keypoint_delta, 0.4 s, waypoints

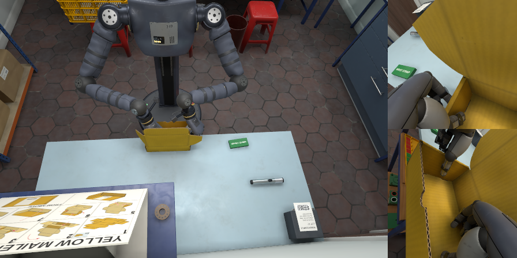R -114 1054 473, -7 99 -11, 82 -1 -57, 29, tips 11 15 124, 15 74 125, 6 43 73, -10 40 65, -22 40 59. L 48 1039 474, -19 97 -17, -82 -6 58, 4, tips 21 -28 123, 17 -49 124, 7 -45 63, -10 -43 56, -22 -42 51. Base. Camera 1071, 5 89 46, 100 -6 0

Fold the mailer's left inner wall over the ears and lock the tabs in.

R499512500504500500497501505t504502500i501501500m500500499r500500500l501500499 L498526500503500497496499502t498473490i506528483m500500500r500500500l501501501 B500500500
